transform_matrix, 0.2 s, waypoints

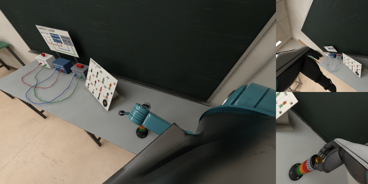R 314 -274 247, 0 0 -100, 47 -88 1, 23, tips 16 25 125, 24 62 125, 6 63 125. L 343 -66 979, 21 -1 -98, -98 0 -21, 96, tips 15 12 123, 21 -106 124, 4 -106 125. Base. Camera 76 -47 827, 52 -41 -75, -61 -79 0
right matrix: 0.883 0.468 0.005 0.314 0.469 -0.883 -0.005 -0.274 0.002 0.006 -1.000 0.247; gripper: 0.023; thumb: 0.016 0.025 0.125; index: 0.024 0.062 0.125; middle: 0.006 0.063 0.125
left matrix: -0.005 -0.978 0.211 0.343 -1.000 0.003 -0.012 -0.066 0.011 -0.211 -0.977 0.979; gripper: 0.096; thumb: 0.015 0.012 0.123; index: 0.021 -0.106 0.124; middle: 0.004 -0.106 0.125
base: 0.000 0.000 0.000

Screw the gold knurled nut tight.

right matrix: 0.567 0.823 0.007 0.314 0.824 -0.567 -0.002 -0.273 0.002 0.006 -1.000 0.247; gripper: 0.030; thumb: 0.015 0.021 0.124; index: 0.024 0.069 0.125; middle: 0.006 0.070 0.125
left matrix: -0.004 -0.978 0.209 0.343 -1.000 0.002 -0.010 -0.066 0.010 -0.209 -0.978 0.979
